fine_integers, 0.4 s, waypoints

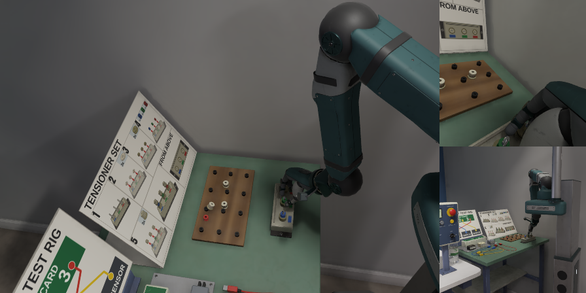R 337 -279 932, 32 9 -94, 28 -96 0, 11, tips 15 29 125, 16 66 126, 6 43 74. Camera 476 310 1824, 4 -66 -75, -100 1 -6
33661,-27868,93160,-30177,-4332,-5222,1121,1536,2852,12452,1568,6601,12584,644,4344,7359

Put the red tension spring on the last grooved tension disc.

37674,-26919,96160,-29849,-5610,-5151,1223,1537,2753,12452,1564,6593,12581,570,4363,7461
